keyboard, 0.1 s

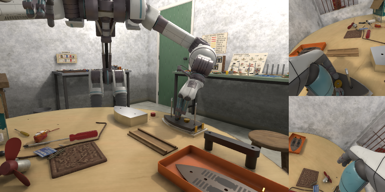R -310 -132 563, 0 100 0, 25 0 -97, 119, tips 21 -14 152, 30 130 154, 6 130 155. L 154 238 717, -24 96 11, 35 -1 94, 16, tips 22 -33 153, 23 -83 155, 8 -55 89. Base. Camera 291, 0 21 98, 100 0 0

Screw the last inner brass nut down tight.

L> q7 x3 thumb -1 -3 1 index 0 4 0
